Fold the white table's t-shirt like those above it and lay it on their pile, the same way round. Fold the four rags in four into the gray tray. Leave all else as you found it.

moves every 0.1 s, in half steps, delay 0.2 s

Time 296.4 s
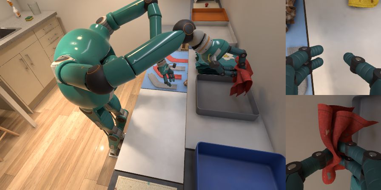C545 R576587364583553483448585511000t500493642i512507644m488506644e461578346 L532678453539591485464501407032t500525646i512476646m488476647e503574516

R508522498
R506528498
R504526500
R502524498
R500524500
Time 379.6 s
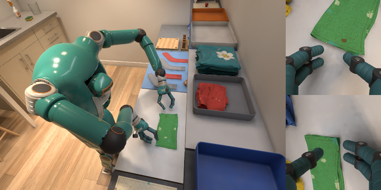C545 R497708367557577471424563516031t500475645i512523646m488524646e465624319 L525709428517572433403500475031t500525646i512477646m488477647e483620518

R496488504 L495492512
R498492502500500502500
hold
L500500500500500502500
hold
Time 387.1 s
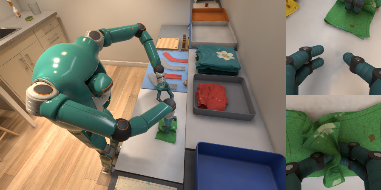C545 R521716388501600504517496598001t500492639i512510642m488510642e467637337 L524706432519573435404500472031t500525646i512477646m488477647e483616519

Rt500497503i500501502m500500502
Rt500497502m500501501
Rt500497502i500502501m500502501
Rt500497502i500502501m500502501
Rt500496502
Ri500503501m500502501
Rt500500501i500499500m500499500
Rt500509496i500492497m500492497
Rt500519490i500484493m500484493
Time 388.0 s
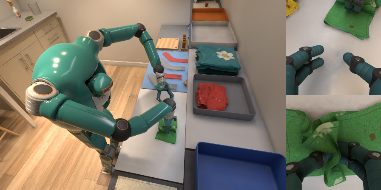C545 R521715388501600504517496598006t500489643i512512645m488512645e467637337 L524706432519573435404500472031t500525646i512477646m488477647e483616519

Rt500522487i500481491m500481491
Ri500482492
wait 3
R500494500
R500484500498500500500
R500470500
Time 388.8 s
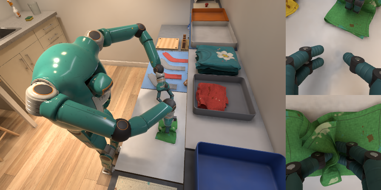C545 R521715388501600504517496598000t500491642i512508644m488509644e467637337 L524706432519573435404500472031t500525646i512477646m488477647e483616519

R500460502496500502500
R500454502
R500448502496500502500e510466495
R498446500e511464491
R498444500
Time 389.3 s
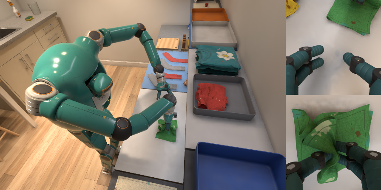C545 R521706388500600501517499599000t500491642i512508644m488509644e469631335 L524706432519573435404500472031t500525646i512477646m488477647e483616519

R498442500
R500442500
R498446502500498500500
R496454502500496500500
R498460502498488498500
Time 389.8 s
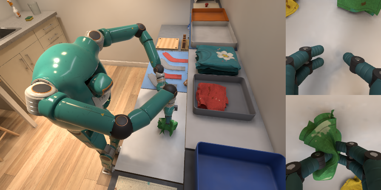C545 R521692388500600500517500599000t500491642i512508644m488509644e470624333 L524706432519573435404500472031t500525646i512477646m488477647e483616519

R498464502496480496500
R496466502494474496500
R496468500494474496500
R496470502496474494500
R496472502496474494500
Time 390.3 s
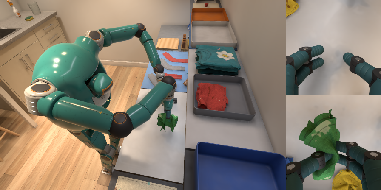C545 R520681388503600498503502600000t500491642i512508644m488509644e471618331 L524706432519573435404500472031t500525646i512477646m488477647e483616519

R496472502496474494500
R496474502494474494500
R496476502494472494500
R496476502496474496500
R496476502496474496500e498478492
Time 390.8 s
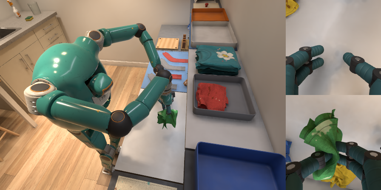C545 R519673388510599496479506598000t500491642i512508644m488508644e471613329 L524706432519573435404500472031t500525646i512477646m488477647e483616519

R496476502496474494500e498476492
R496478502494474494500
R494478502494474494500
R494476502496474494500
R496474502496474494500
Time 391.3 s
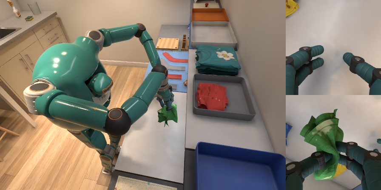C545 R518666389517598495456512589000t500491642i512508644m488508644e470608327 L524706432519573435404500472031t500525646i512477646m488477647e483616519

R496474502494474494500
R496474502492476492500
R496474502493476490500
R496472502493476490500
R494472502493476490500
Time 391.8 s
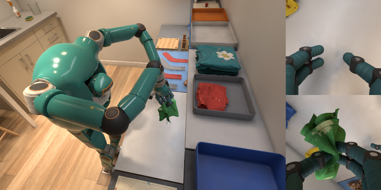C545 R517659389524597495437520575000t500491642i512508644m488508644e470603325 L524706432519573435404500472031t500525646i512477646m488477647e483616519

R494474500493476490500
R496474500493476490500
R496474502493476490500
R494474502493476490500
R494474502493476490500
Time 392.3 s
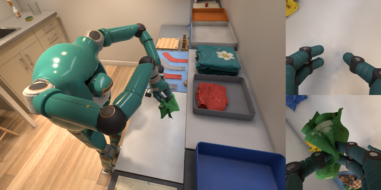C545 R516652389535593495425531558000t500491642i512508644m488508644e468598322 L524706432519573435404500472031t500525646i512477646m488477647e483616519

R496474502493476488500
R496474502493478488500
R494474502493476490500
R494474500493476490500
R496476500493478490500
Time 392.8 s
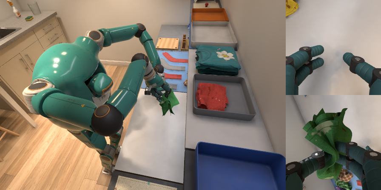C545 R515645390546589498418543537000t500491642i512508644m488508644e466594319 L524706432519573435404500472031t500525646i512477646m488477647e483616519

R498480502494482492500
R498486502496486494500
R498490500496490496500
hold
hold
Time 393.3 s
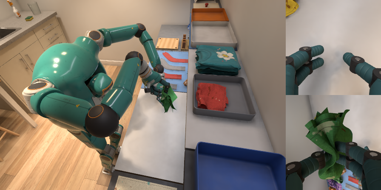C545 R514639390553585502417552519000t500491642i512508644m488508644e464591316 L524706432519573435404500472031t500525646i512477646m488477647e483616519

hold
Rt500522488
hold
hold
Rt500522487m500482491
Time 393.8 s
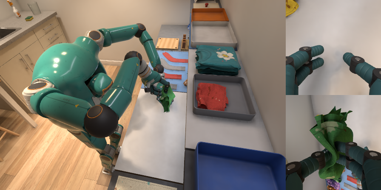C545 R514638390554584503417553517000t500491642i512507644m488508644e464590316 L524706432519573435404500472031t500525646i512477646m488477647e483616519

Ri500482491
hold
hold
hold
hold
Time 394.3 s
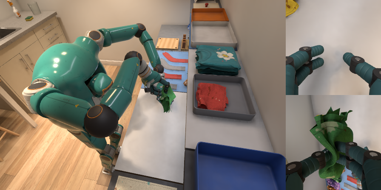C545 R514638390554584503417553517000t500492642i512508644m488508644e464590316 L524706432519573435404500472031t500525646i512477646m488477647e483616519

hold
hold
hold
hold
hold
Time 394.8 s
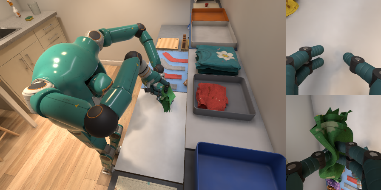C545 R514638390554584503417553517000t500492642i512508644m488508644e464590316 L524706432519573435404500472031t500525646i512477646m488477647e483616519

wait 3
R500492500500500498500
R498482498500500496500
R498470496498500494500
R500462494498500492500
R500454494499500490500
R502448492499500490500
R502446492497500490500
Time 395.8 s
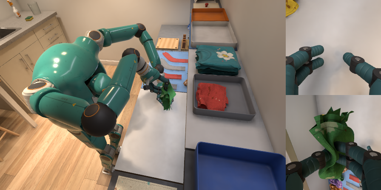C545 R514632389557582502419556517000t500492643i512507644m488508644e463587315 L524706432519573435404500472031t500525646i512477646m488477647e483616519

R503448490497500490500
R505448490499500490500
R505450490499500490500e484470493
R507448490497500490500
R507446490497500488500
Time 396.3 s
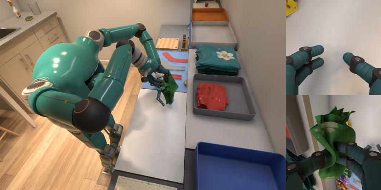C545 R515618387565576501425564516000t500492643i512507644m488508644e460580313 L524706432519573435404500472031t500525646i512477646m488477647e483616519

R509446486497500488500
R511444485499500488500
R513446487499500488500
R515450485497500488500 L500500500
R517452485497500488500
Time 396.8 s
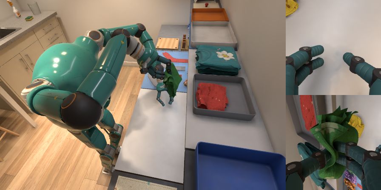C545 R518604384573569499432572514000t500492643i512507644m488508644e456574312 L524706432519573435404500472031t500525646i512477646m488477647e483616519

R519458485497500488500
R525466483499500490500
R529468482498500492500
R535470480498500494500
R541472478498500494500
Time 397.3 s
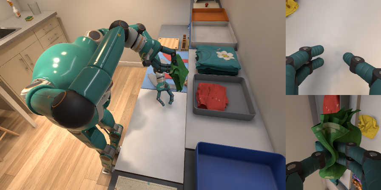C545 R524591379580560498440579512000t500492643i512507644m488508644e453570310 L524706432519573435404500472031t500525646i512477646m488477647e483616519

R545476477498500494500
R549478477498500494500
R551482479498500494500
R551488481
R551492481500500496500
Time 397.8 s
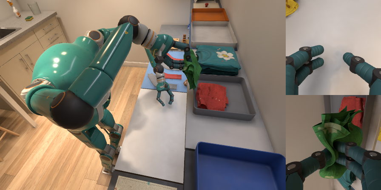C545 R534584374582556497444582511000t500492643i512507644m488508644e453570310 L524706432519573435404500472031t500525646i512477646m488477647e483616519

R551498485500500496500
R551502485
R553504485498500498500
R555504485
R555506487500500498500
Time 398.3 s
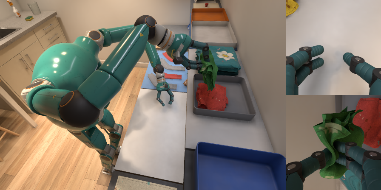C545 R548583369584554497446584511000t500491643i512507644m488508644e456573313 L524706432519573435404500472031t500525646i512477646m488477647e483616519

R553508487
R551510487500500498500
R549512489
R545514491
R539520492500500498500
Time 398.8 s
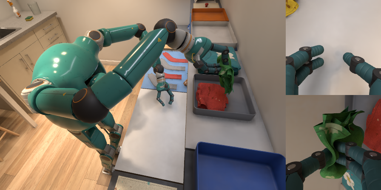C545 R563584365584553497447584511000t500491643i512507644m488508644e461576318 L524706432519573435404500472031t500525646i512477646m488477647e483616519

R532526494
R524524493
R516518497
R506508498
hold
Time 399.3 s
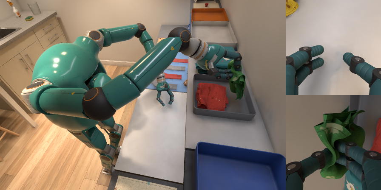C545 R573590363585553497448585511000t500491643i512507644m488508644e465580323 L524706432519573435404500472031t500525646i512477646m488477647e483616519

hold
R500500500
hold
hold
hold
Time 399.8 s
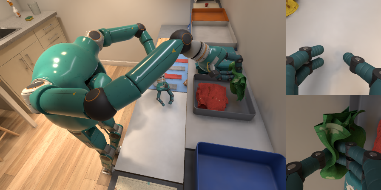C545 R574591363585553497448585511000t500491643i512507644m488508644e465581323 L524706432519573435404500472031t500525646i512477646m488477647e483616519

R500504500
R500510500
R500520500e498502494
R500526500
R500528500
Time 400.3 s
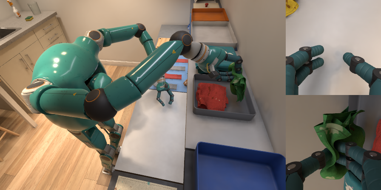C545 R574593363585553497448585511000t500491643i512507644m488508644e465581323 L524706432519573435404500472031t500525646i512477646m488477647e483616519

R498528500
R492528502500500502500
R488528503500500504500
R482526505500500504500
R478524505502500504500
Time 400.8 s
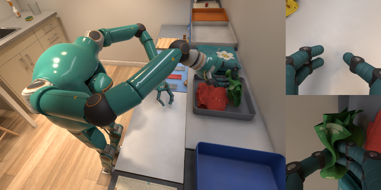C545 R573600363584553497447584511000t500491643i512507644m488508644e465584320 L524706432519573435404500472031t500525646i512477646m488477647e483616519

R476522505502500508500
R474522504501500512500
R474520506503500514500
R476518507503500516500
R482516505503500518500
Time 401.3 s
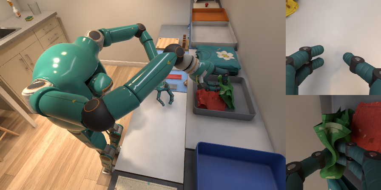C545 R566607365580560497441580512000t500492643i512507644m488508644e464585317 L524706432519573435404500472031t500525646i512477646m488477647e483616519

R488512503505500518500
R492510502505500518500
R494510502505498520500
R496508502505500520500
R498506502503500518500
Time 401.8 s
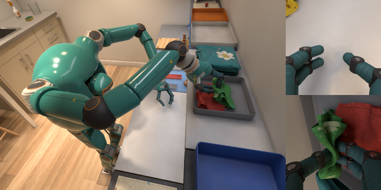C545 R562611365569572500429568515000t500492643i512507644m488508644e464585319 L524706432519573435404500472031t500525646i512477646m488477647e483616519

R500506500503500518500
R500504498503500516500
R500502500503500512500
R500500500502500508500
hold
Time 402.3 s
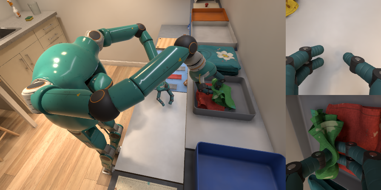C545 R561613366556583503418555517000t500492643i512507644m488509644e467584324 L524706432519573435404500472031t500525646i512477646m488477647e483616519

hold
hold
R498500502500500502500
R496500502
R492500502502500504500
R490500501502500506500
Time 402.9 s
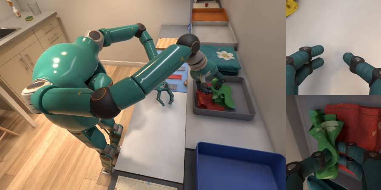C545 R561613366554584503417553517000t500492643i512507644m488509644e467583326 L524706432519573435404500472031t500525646i512477646m488477647e483616519

R492500502502500506500
R494500502500500504500
Rm500481491
R498500500500500502500
hold
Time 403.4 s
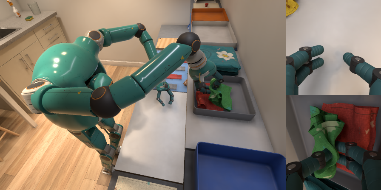C545 R559613366550586504415549517000t500492642i512507644m488509644e467583327 L524706432519573435404500472031t500525646i512477646m488477647e483616519

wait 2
Rt500520488i500484492m500483492
Rt500508495i500496497m500494496
Rt500489501i500512501m500511501
Rt500480503i500520502m500519502
Rt500478504i500521503m500521503
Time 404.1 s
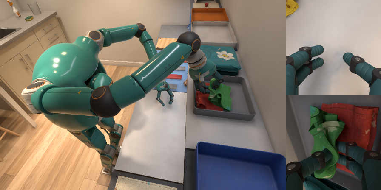C545 R558613366549587504414548517002t500490642i512509644m488510644e467583327 L524706432519573435404500472031t500525646i512477646m488477647e483616519

Rt500487502i500513501m500512501
Ri500505500
hold
hold
Rt500501500
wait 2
R500496500
R498492500500500498500
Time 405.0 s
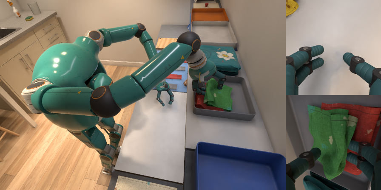C545 R558613366549587504414548517040t500471645i512528646m488528646e467583327 L524706432519573435404500472031t500525646i512477646m488477647e483616519

R494486502
R490482501500500496500
R486480503498500494500
R484480503498500492500
R482482503499500490500
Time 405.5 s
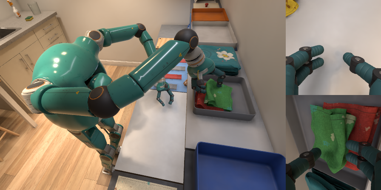C545 R557609367552586504415550517039t500471645i512528646m488528646e467582326 L524706432519573435404500472031t500525646i512477646m488477647e483616519

R482486505499500490500e485486477
R486492503498500494500e489490485
R490494503498500496500
hold
hold
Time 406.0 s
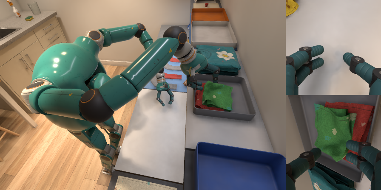C545 R553605367558581502419557516039t500471645i512528646m488528646e463579320 L524706432519573435404500472031t500525646i512477646m488477647e483616519

hold
hold
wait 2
R494496500500500498500
R488494499500500496500
R482490499498500494500
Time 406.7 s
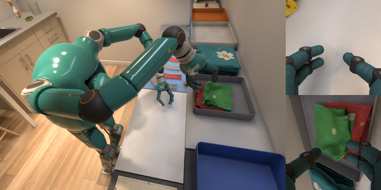C545 R552605368558581502420557516039t500471645i512528646m488528646e463579320 L524706432519573435404500472031t500525646i512477646m488477647e483616519

R476486499498500492500
R472480498499500490500
R470478496497500488500
R472476496497500488500
R474474497499500490500
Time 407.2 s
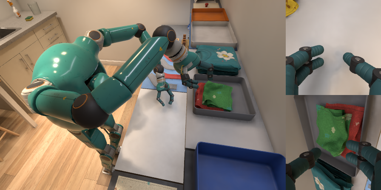C545 R547602367564577501424563516039t500471645i512528646m488528646e460578315 L524706432519573435404500472031t500525646i512477646m488477647e483616519

R476474495499500490500
R480476495498500492500
R486482495498500494500
R492488498498500496500
R496494498
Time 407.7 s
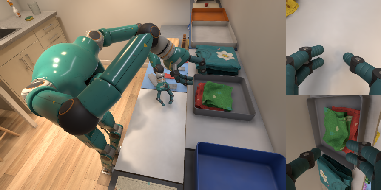C545 R541595366571570499431570514039t500471645i512528646m488528646e455576309 L524706432519573435404500472031t500525646i512477646m488477647e483616519

hold
hold
R506500502
R512500505500500502500
R522502507502500504500
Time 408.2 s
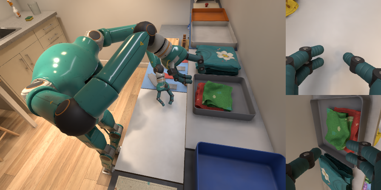C545 R540593365572569499432572514039t500471645i512528646m488528646e454575308 L524706432519573435404500472031t500525646i512477646m488477647e483616519

R527500510502500504500
R533500512502500506500
R535500512502500506500
R535502510502500506500
R535502510502500506500
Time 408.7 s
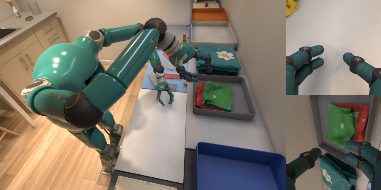C545 R547594368569572500429569515039t500471645i512528646m488528646e458575314 L524706432519573435404500472031t500525646i512477646m488477647e483616519

R535502510502500506500
R535502510500500504500
R535502510500500504500
R533502510502500506500
R533504510502500508500
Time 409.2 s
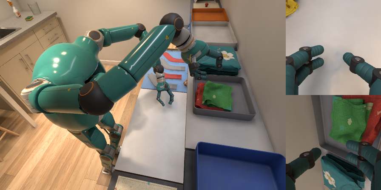C545 R556594371565576500425564515039t500471645i512528646m488528646e463575324 L524706432519573435404500472031t500525646i512477646m488477647e483616519

R533506510502500508500
R536510508502500508500
R538514508502500508500
R534520508502500508500
R528524508502500508500
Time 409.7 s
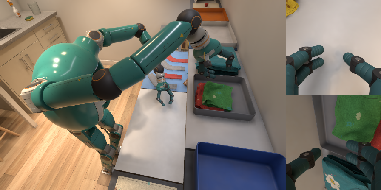C545 R566597374558581502420557516039t500471645i512528646m488528646e469576341 L524706432519573435404500472031t500525646i512477646m488477647e483616519

R516528505502502508500
R502530504502502508500
R492532504502500506500
R486532503502500504500
R480530503
